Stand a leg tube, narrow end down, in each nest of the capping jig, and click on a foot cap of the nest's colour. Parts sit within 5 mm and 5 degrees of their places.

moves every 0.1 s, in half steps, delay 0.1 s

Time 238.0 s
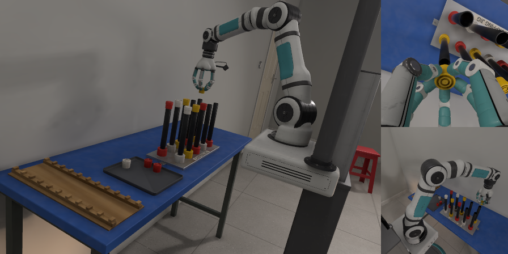C515 R521540608500600500415500447025t500480645i519493646m512517646r488517645l481494646e578454527

hold
hold
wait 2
R501500496i462515467r523469469l539512467
hold
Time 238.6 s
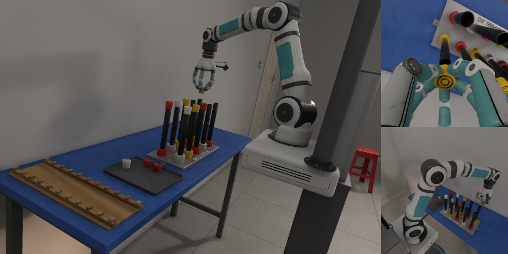C515 R521540608500600500415500447025t500480645i519493646m512517646r488517645l481494646e578454526

hold
hold
R501514501
R500530503
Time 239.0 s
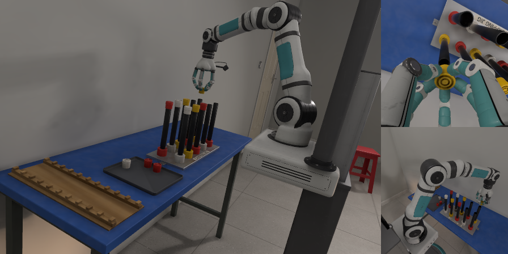C515 R520541607500600500415500447025t500481645i519494646m512517646r488517645l481494646e578454527

R500532500
R501524499
R503518500
R503518500
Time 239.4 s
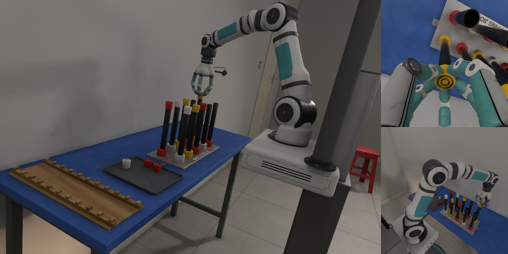C515 R520547608500600500415500447025t500481645i519494646m512517646r488517645l481494646e577455528

R501522499
R501528499
R501532499
R501530499
